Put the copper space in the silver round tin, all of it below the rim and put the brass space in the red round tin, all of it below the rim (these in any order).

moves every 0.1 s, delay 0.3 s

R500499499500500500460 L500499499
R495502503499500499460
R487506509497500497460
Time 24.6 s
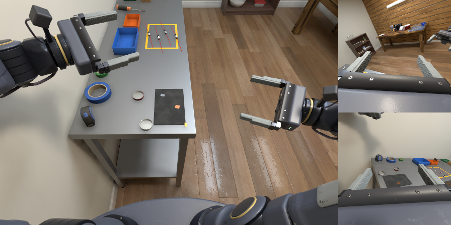C553 R552597336409507541538472588110e580537264 L474562353585507553547538420110e418535248

R478512518495499494500
R470518525493499491460
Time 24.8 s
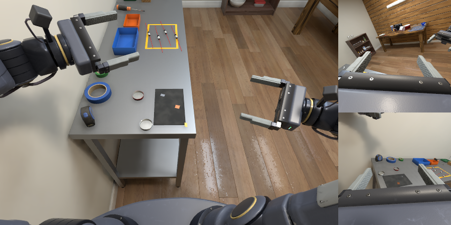C553 R551598337409507541537472589110e580537264 L474562353585507553547538420110e418535248

R466523529492499489460
R464526530492499489464
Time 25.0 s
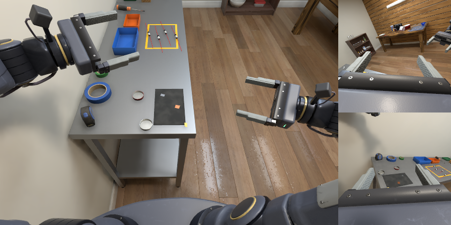C553 R547600341409512540536474590083e581537266 L475562354585507553547538420110e418535248

R465527530492500489500
R466529529491500489500
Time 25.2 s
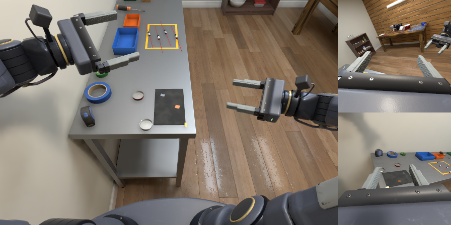C553 R540605347410521538533477592054e583538269 L475562353585507553547538420110e418535248

R468530527491500489500
R468532527492500489500
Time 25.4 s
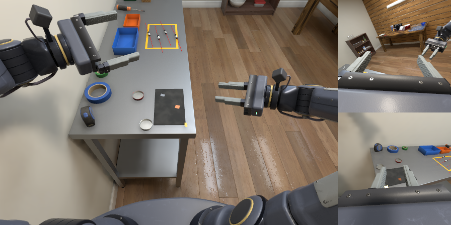C553 R532611353411530535530480593033e585540274 L475562353585507553547538420110e418535248

R468533527492499489500
R470535525492499489500
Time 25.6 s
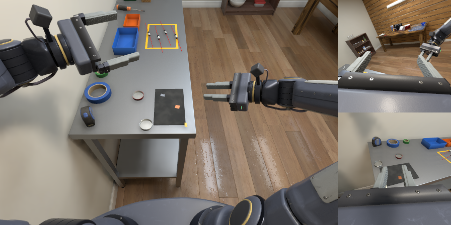C553 R526617359414539532528484595033e586543281 L475562353585507553547538420110e418535248

R472538524491500489500
R475540522492500489500
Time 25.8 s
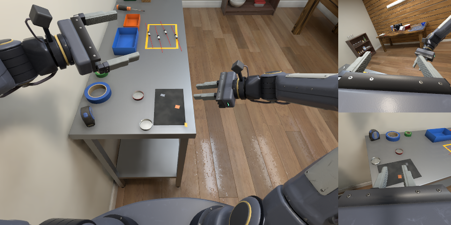C553 R519624365417547529526488596033e586546290 L475562353585507553547538420110e418535248

R479540518492500489500
R485538513493500491500
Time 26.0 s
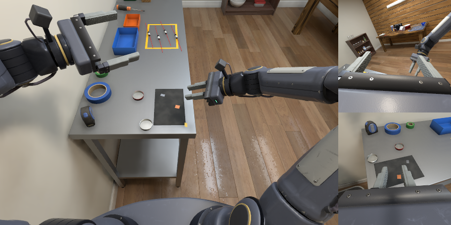C553 R513632370420555525525492597033e583550299 L475562353585507553547538420110e418535247

R491531507495500493500
R496523503497500495500
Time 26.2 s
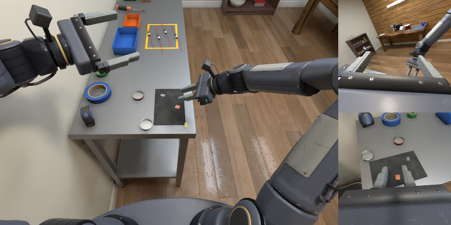C553 R509640374425562521524496597033e578553307 L475562353585507553547538420110e418535247

R499512501498500497500
hold
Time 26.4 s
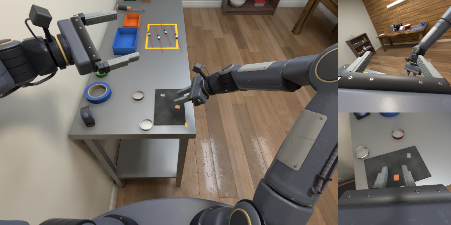C553 R506648376428567518523499597033e574556312 L475562353585507553547538420110e418535247

R500501499
hold
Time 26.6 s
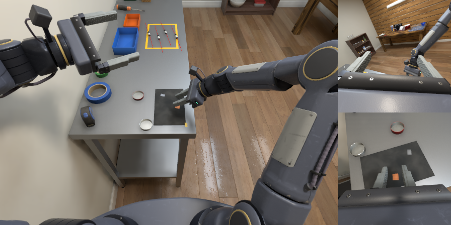C553 R506651376430569517523500597033e573557314 L475562353585507553547538420110e418535247

hold
hold
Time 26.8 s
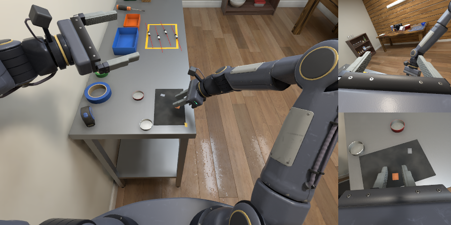C553 R506651376430569517523500597033e573557315 L475562353585507553547538420110e418535247

hold
R500498499
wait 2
R501501498500500500490
R501507498501502500500
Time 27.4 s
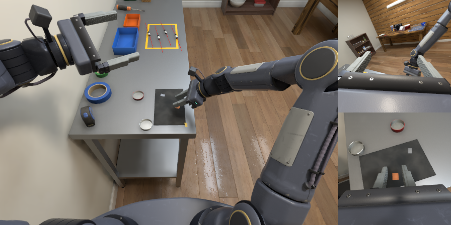C553 R506651376430569517523500597033e573557314 L475562353585507553547538420110e418535247

R502513498501503500500
R502514499
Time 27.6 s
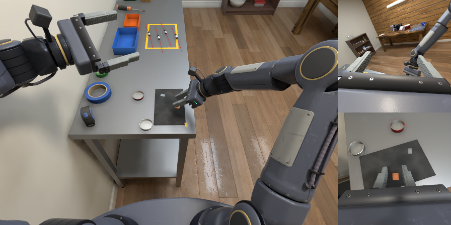C553 R506651376430569517523500597033e573557314 L475562353585507553547538420110e418535247

R501510499
R500508499
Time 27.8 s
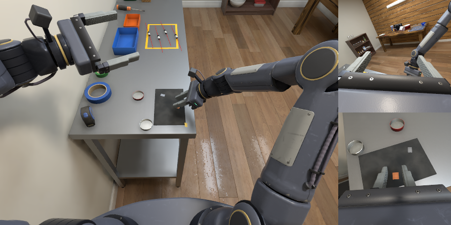C553 R506654376430569519526499597032e574558315 L475562353585507553547538420110e418535247

R500506499
R500503500
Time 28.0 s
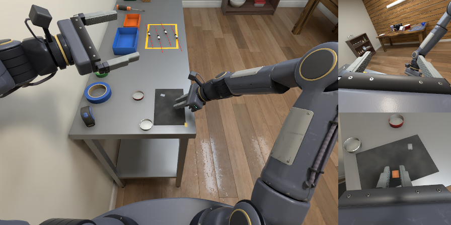C553 R507656376430569519526499597023e574560316 L475562353585507553547538420110e418535247

hold
L500500499
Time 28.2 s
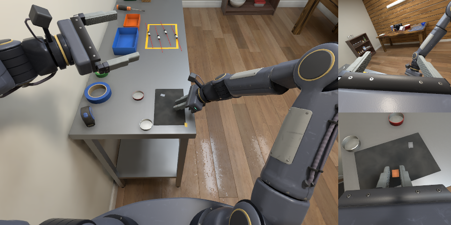C553 R507657376430569519526499597023e575560317 L475562353585507553547538420110e418535247

hold
R500502500501501499492
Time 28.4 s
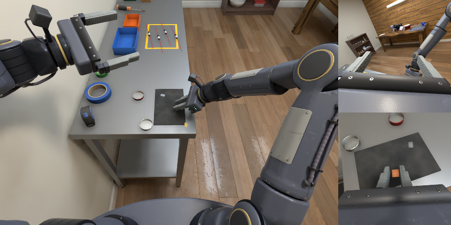C553 R507657376430569519526500597023e575561317 L475562353585507553547538420110e418535248

hold
hold
hold
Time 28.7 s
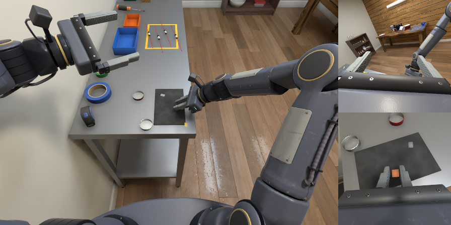C553 R507657376430569519526499596023e575560317 L475562353585507553547538420110e418535248

hold
hold
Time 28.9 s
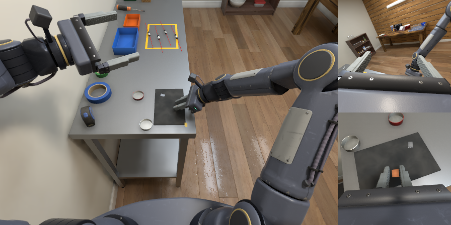C553 R506657376430569520526499596015e575560317 L475562353585507553547538420110e418535248

hold
hold
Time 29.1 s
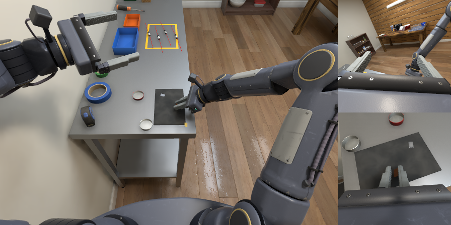C553 R506657376430569519526499596015e575560317 L475562353585507553547538420110e418535248

R500502501500500499485
hold
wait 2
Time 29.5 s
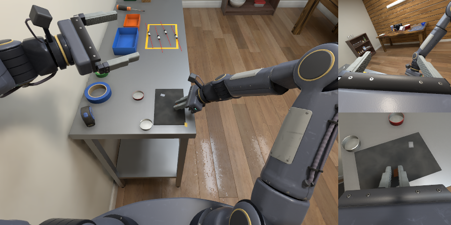C553 R506657376430569519526500596015e574560317 L475562353585507553547538420110e418535248

hold
hold
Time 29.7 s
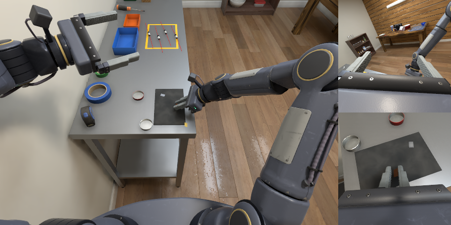C553 R506657376430569519526500597014e574560317 L475562353585507553547538420110e418535248

hold
hold
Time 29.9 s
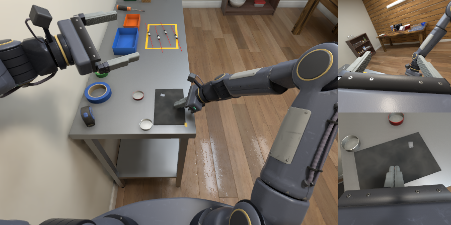C553 R506657376431569519526499596000e574560317 L475562353585507553547538420110e418535248

R500498499
R499493498
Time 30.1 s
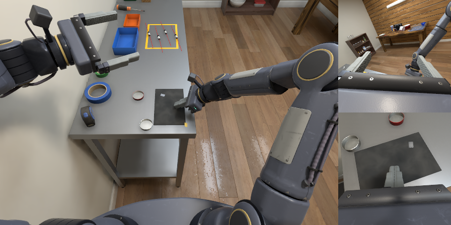C553 R506657376430569519526500597000e574560317 L475562353585507553547538420110e418535248

R494485494499500500500
R488479489498500500500 L500499498
R475481480496499501500
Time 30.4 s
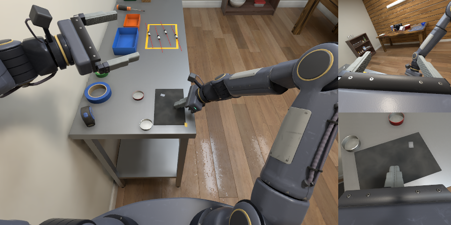C553 R506657376431569519526500596000e574559316 L475562353585507553547538420110e418535247

R463486473494499501500
R456492468493499501500
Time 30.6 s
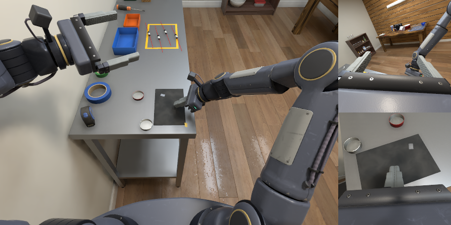C553 R505654374431570519526501596000e572556314 L475562353585507553547538420110e418535247

R456497467494499501500
R462502470495498501500
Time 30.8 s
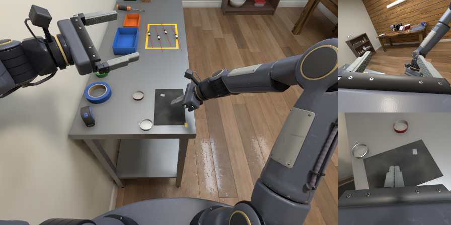C553 R499650370430570516526504597000e569554313 L475562353585507553547538420110e418535247

R468504474495499501500
R478505482496499501500
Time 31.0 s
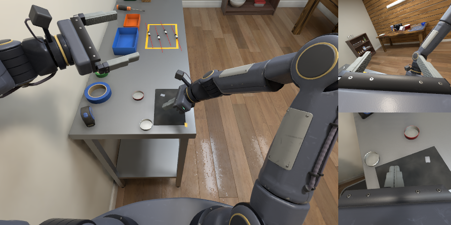C553 R490649364430570512525509596000e565552313 L475562353585507553547538420110e418535247

R485504487
R493502494
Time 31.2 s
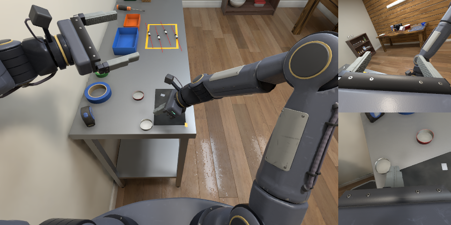C553 R482649358429570509524512596000e562552314 L475562353585507553547538420110e418535247

hold
hold
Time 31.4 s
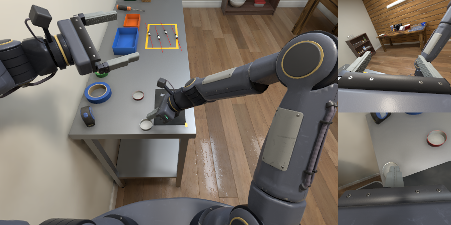C553 R478651355429570506523515596000e560553315 L475562353585507553547538420110e418535247

hold
hold
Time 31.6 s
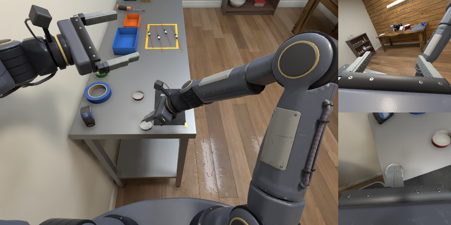C553 R477651354428570506523515596000e560553315 L474562353585507553547538420110e418535247

R497503496
R494506493
R495510494
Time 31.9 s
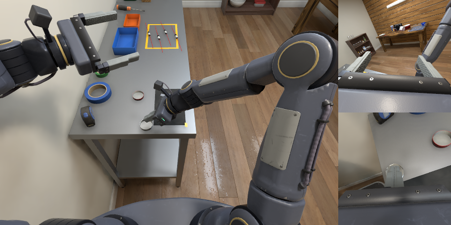C553 R477651354428570506523515596000e560553315 L474562353585507553547538420110e418535247

R498511497
R500510499
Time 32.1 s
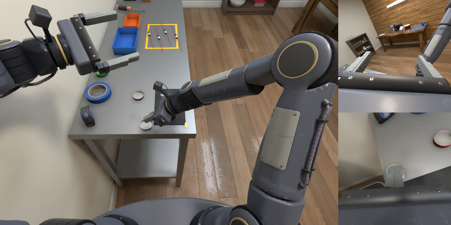C553 R475652352428570506523515596000e560554316 L474562353585507553547538420110e418535247

R501506499500500500512
R501503499
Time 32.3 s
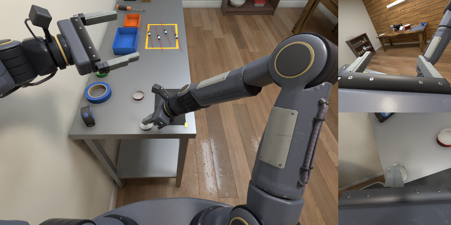C553 R475655352428570506523515596000e560556318 L474562353585507553547538420110e418535247

hold
hold
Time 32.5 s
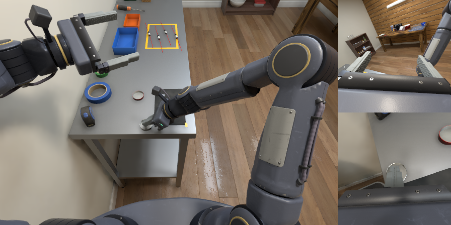C553 R475656352428570506523515596000e560557319 L474562353585507553547538420110e418535247

hold
hold
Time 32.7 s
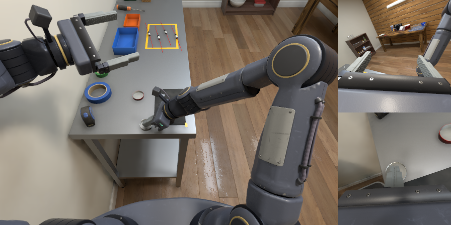C553 R475657352428570506523515596009e560557319 L475562353585507553547538420110e418535247

hold
hold
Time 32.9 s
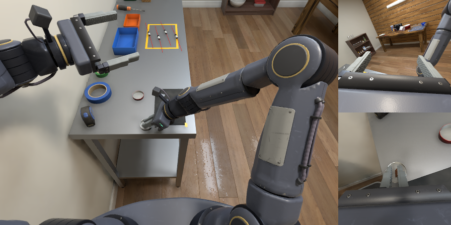C553 R475657352428570506523515596012e560557319 L475562353585507553547538420110e418535247

R500493499
R501486499500500500523
R510481499501499499500
R521481499503497498500
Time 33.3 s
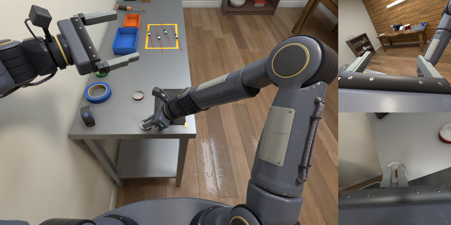C553 R475657352428570506523515596012e560557319 L474562353585507553547538420110e418535247

R536484500504495497500
R550489501505494497500
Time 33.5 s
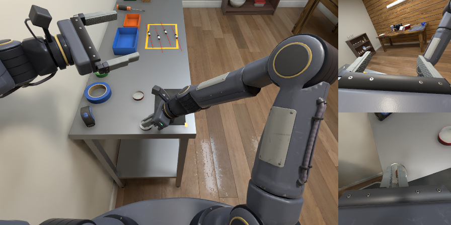C553 R475653352429570506523515596012e560554315 L475562353585507553547538420110e418535247

R557496501505494496500
R557501500505494496500
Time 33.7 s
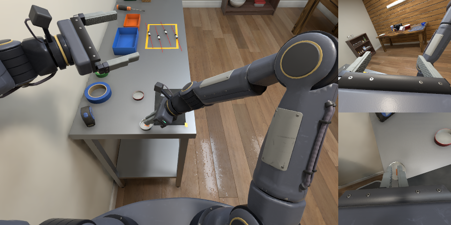C553 R480649352430571506521512597020e563550311 L475562353585507553547538420110e418535247

R549505500505494497500
R541507500504495497500
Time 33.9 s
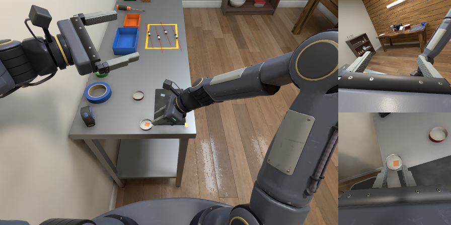C553 R492648352431572506517508598035e568548306 L474562353585507553547538420110e418535247

R529509500503497497500e513504498
R518509500502498498500
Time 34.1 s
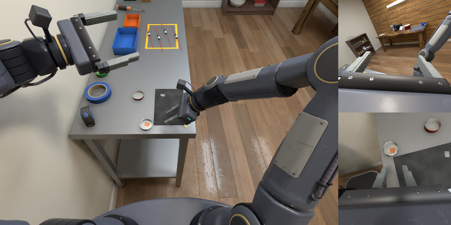C553 R503648352433574506513504599035e572547303 L474562353585507553547538420110e418535247

R508506499
hold
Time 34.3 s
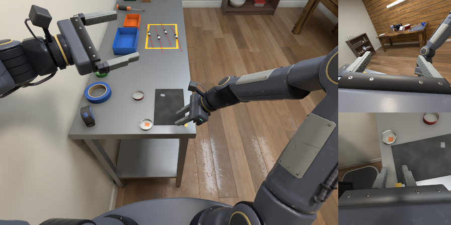C553 R511650352434575506510501599035e575548303 L474562353585507553547538420110e418535247

hold
hold
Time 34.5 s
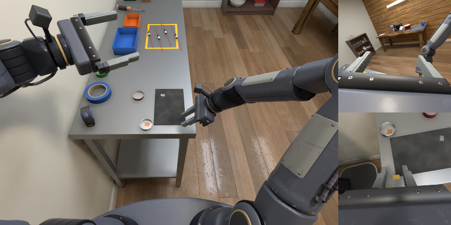C553 R514652352435575506509500600035e576549303 L474562353585507553547538420110e418535247

R499505499500496499491
R498511499500494498500
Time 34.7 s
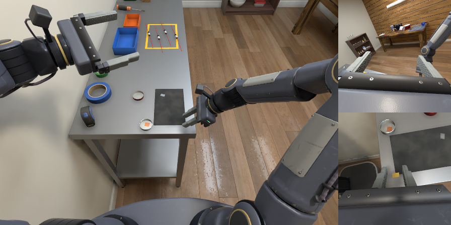C553 R514652352435575505509500600035e576549303 L474562353585507553547538420110e418535247

R498512499500495499500
R500509499
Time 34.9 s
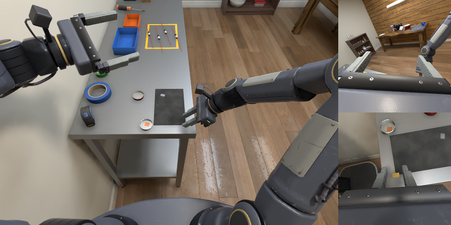C553 R514653353435576504507500600035e576549304 L474562353585507553547538420110e418535248

R500506499
R500504499
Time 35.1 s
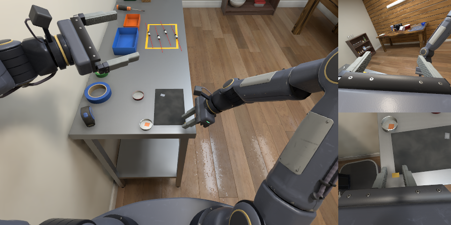C553 R513655352436576502503500600026e575551306 L474562353585507553547538420110e418535247

R500503499
hold
